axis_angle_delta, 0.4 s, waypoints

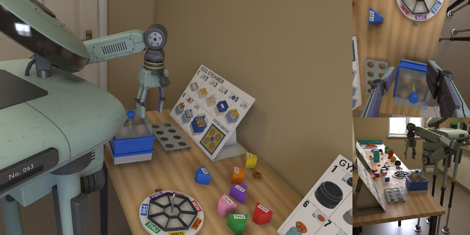R 552 24 255, 0 0 -100, -93 38 0, 60. Base. Camera -186 -543 716, 75 47 -46, 57 -81 11

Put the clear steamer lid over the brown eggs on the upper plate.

done
